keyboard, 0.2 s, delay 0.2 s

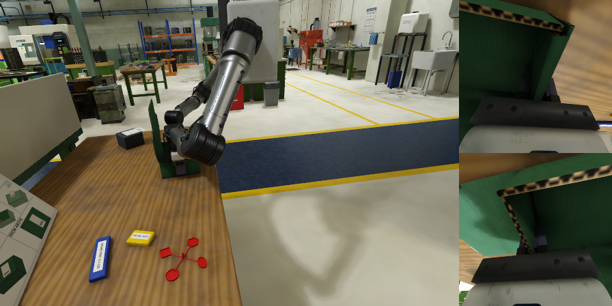R -293 512 1163, 0 100 0, 22 0 -98, 3. L -239 503 920, 0 100 0, 22 0 -97, 15. Base. Camera 1332, -2 43 90, 100 6 0

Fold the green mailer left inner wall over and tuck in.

R> x3 L> f7 x1
